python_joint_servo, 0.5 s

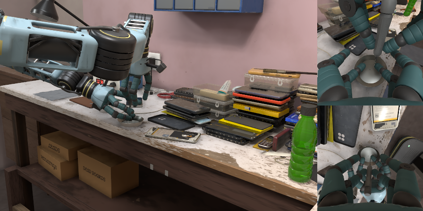R joints 78 27 -71 72 -100 92 23, 576 -124 803, 4 15 -99, -94 -33 -8, 44, tips 19 -30 131, 19 30 131, -19 10 129, -19 -14 131. L joints 68 23 -94 84 -145 14 -51, 584 -99 753, 52 -74 -42, -82 -57 0, 87, tips 19 51 131, 19 -51 131, -19 -18 131, -19 18 131. Torso joints 539. Camera -100 -897 1070, 68 68 -27, 71 -71 1
right.servo_j([1.354, 0.468, -1.232, 1.251, -1.749, 1.606, 0.396])
right.gripper.move(0.044)
right.move_thumb(0.019, -0.030, 0.131)
right.move_index(0.019, 0.030, 0.131)
right.move_middle(-0.019, 0.010, 0.129)
right.move_ring(-0.019, -0.014, 0.131)
left.servo_j([1.192, 0.399, -1.632, 1.466, -2.527, 0.249, -0.898])
left.gripper.move(0.087)
left.move_thumb(0.019, 0.051, 0.131)
left.move_index(0.019, -0.051, 0.131)
left.move_middle(-0.019, -0.018, 0.131)
left.move_ring(-0.019, 0.018, 0.131)
torso.move(0.539)

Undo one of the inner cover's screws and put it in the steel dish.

right.servo_j([1.386, 0.429, -1.228, 1.193, -1.742, 1.627, 0.381])
right.move_middle(-0.019, -0.005, 0.122)
right.move_ring(-0.019, 0.004, 0.123)
left.gripper.move(0.086)
left.move_middle(-0.019, -0.018, 0.130)
left.move_ring(-0.019, 0.018, 0.130)
